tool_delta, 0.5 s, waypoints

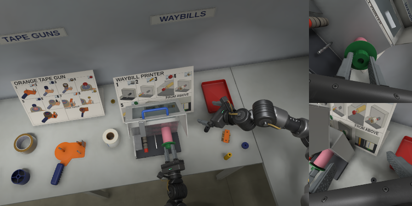R 232 1035 441, -53 71 47, 65 -1 76, 110. L 52 1179 307, -15 0 99, 74 -67 11, 33. Camera 1293, -2 90 43, 100 2 0

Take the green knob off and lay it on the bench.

R500500500 L500499499500500398490
